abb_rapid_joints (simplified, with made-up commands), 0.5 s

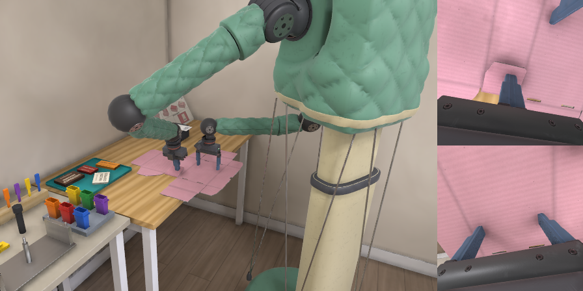R joints 23 6 -65 85 23 -90 -59, 536 178 15, 0 0 -100, 85 53 0, 100. L joints 22 57 -64 103 51 -53 -13, 561 339 30, 12 -19 -98, -85 -53 0, 0. Torso joints 944. Base. Camera -788 1015 798, 76 -52 -39, -55 -84 3
T_ROB_R: MoveAbsJ [22.7,5.9,-65.3,85.4,22.7,-89.8,-58.9], v10, fine, tool0;
T_ROB_R: g_MoveTo 99.6;
T_ROB_L: MoveAbsJ [22.1,57.3,-64.0,103.1,50.7,-53.4,-12.7], v10, fine, tool0;
T_ROB_L: g_MoveTo 0.0;
Set_torso [944.5];
Set_base [0.0,0.0,0.0];

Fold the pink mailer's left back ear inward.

T_ROB_R: MoveAbsJ [22.7,5.7,-65.3,84.6,22.9,-89.5,-59.2], v10, fine, tool0;
T_ROB_R: g_MoveTo 99.9;
T_ROB_L: MoveAbsJ [22.4,56.5,-64.2,102.4,50.4,-54.4,-12.6], v20, fine, tool0;
T_ROB_L: g_MoveTo 0.2;
